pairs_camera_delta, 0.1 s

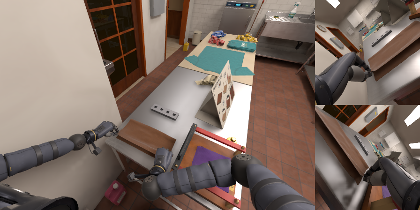R 38 267 656, 32 39 86, 9 -92 38, 0, tips 14 41 125, 17 51 126, 6 45 62, -10 43 56, -22 42 51. L -246 163 762, 25 39 89, -53 82 -22, 0, tips 14 -41 125, 17 -52 125, 7 -45 63, -10 -43 56, -22 -42 51. Base. Head 14 45. Camera 696, 0 -71 -71

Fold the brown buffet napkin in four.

R: position x=-2 y=+10 z=+2 rotation rx=+0.5 ry=-0.3 rz=-0.4 thumb thumb_x=+1 thumb_y=+14 thumb_z=-5 index index_x=+2 index_y=-13 index_z=-5 middle middle_x=+0 middle_y=+0 middle_z=+0 ring ring_x=+0 ring_y=+0 ring_z=+0 little little_x=+1 little_y=-1 little_z=+0 | L: position x=-4 y=+10 z=+2 rotation rx=+0.5 ry=+0.4 rz=-0.4 grip=+1 thumb thumb_x=+2 thumb_y=-12 thumb_z=-5 index index_x=+2 index_y=+11 index_z=-4 middle middle_x=+0 middle_y=+1 middle_z=+0 ring ring_x=+0 ring_y=+0 ring_z=+0 little little_x=+1 little_y=+1 little_z=+0 | base forward=+0 left=+0 turn_left=+0.0
